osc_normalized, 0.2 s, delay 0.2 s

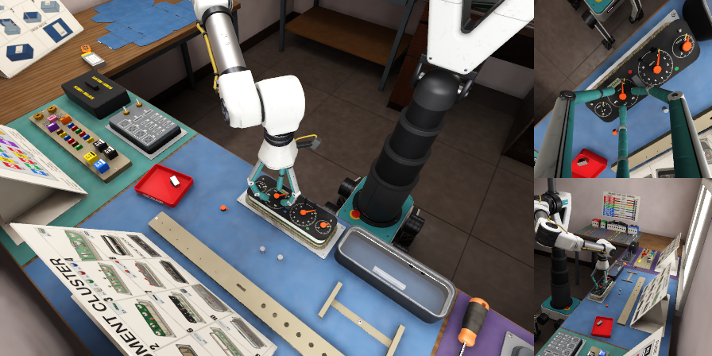R 454 -190 59, 0 0 -100, 94 35 0, 36, tips 0 -24 199, 21 13 199, -21 12 199. Base. Camera 811 62 684, -49 -38 -79, -62 78 0

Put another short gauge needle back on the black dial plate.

[0.190, -0.217, 0.007, 0.000, -0.001, -0.154, 0.58, 0.000, 0.000, 0.000, -0.013, -0.006, 0.001, 0.000, 0.000, 0.000, 0.000, 0.000, 0.000]
